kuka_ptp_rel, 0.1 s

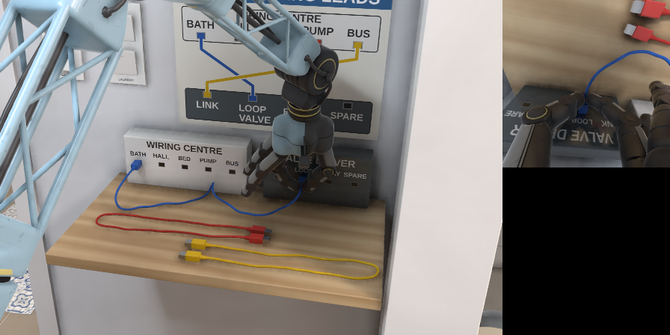R joints 15 35 -7 90 18 42 -131, 820 -238 68, 29 4 -96, -14 99 0, 0, tips 0 -15 176, 30 105 171, 0 9 178, -30 107 171. Torso joints 334. Camera -243 -392 626, 87 21 -44, 24 -97 1

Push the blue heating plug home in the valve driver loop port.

GRIP(0.0)
SET_thumb({thumb_x 0.0, thumb_y 1.1, thumb_z -0.5})
SET_middle({middle_x 0.0, middle_y -1.5, middle_z -1.0})
SET_ring({ring_x 0.0, ring_y -1.7, ring_z 0.8})
